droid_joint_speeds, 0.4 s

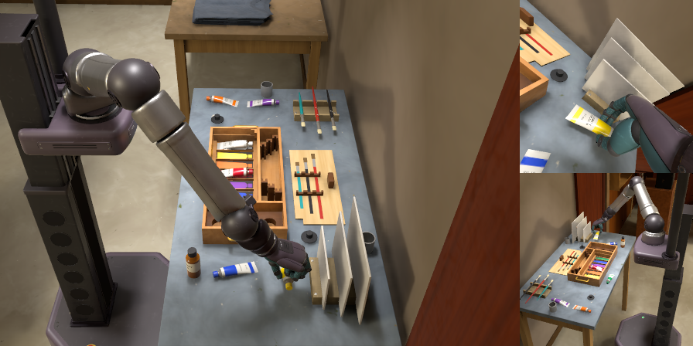R joints 58 66 18 76 39 23 -92, 549 -366 62, 0 0 -100, 100 8 0, 22, tips 16 28 125, 24 66 126, 7 65 126, -10 41 57, -22 41 52. Torso joints 821. Base. Camera 446 -1165 1108, 3 74 -67, 100 -2 2

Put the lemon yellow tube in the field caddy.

[0.13, -0.47, 0.31, 0.61, -0.11, 0.13, -0.33, 0.92, 0.000, 0.000, 0.000, 0.000, 0.000, 0.000, 0.000, 0.000, 0.000, -0.002, 0.002, -0.001, 0.000, 0.000, 0.000, 0.000, 0.000, 0.000, 0.000]
